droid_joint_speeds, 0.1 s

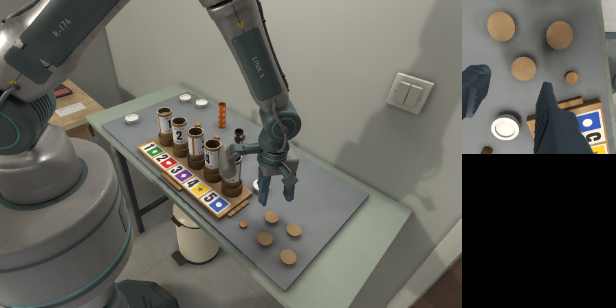R joints 19 42 112 1 27 -95, 508 -160 102, -1 1 -100, -97 25 1, 54. Torso joints 326. Base. Camera 191 -571 667, 35 69 -63, 90 -43 3

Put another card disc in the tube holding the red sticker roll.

[0.00, 0.24, -0.07, 0.00, -0.17, 0.00, 0.40, 0.000, 0.000, 0.000, 0.00]
